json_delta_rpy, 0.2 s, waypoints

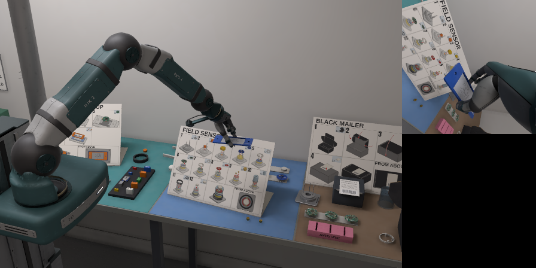R 390 616 1145, 46 4 -89, -6 100 1, 35, tips 14 13 124, 15 81 125, 6 45 63. Base. Camera 742 -732 1835, -30 85 -43, 95 33 -1

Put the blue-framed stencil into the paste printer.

{"arm": {"position": {"x": 1.0, "y": 0.1, "z": -0.2}, "rotation": {"roll": 0.0, "pitch": 0.1, "yaw": 0.1}, "grip": 0.21, "thumb": {"thumb_x": 1.8, "thumb_y": 23.3, "thumb_z": -4.0}, "index": {"index_x": 2.3, "index_y": -24.1, "index_z": -4.1}, "middle": {"middle_x": 0.0, "middle_y": 0.1, "middle_z": 0.0}}, "base": {"forward": -33.8, "left": 0.9, "turn_left": -3.5}}
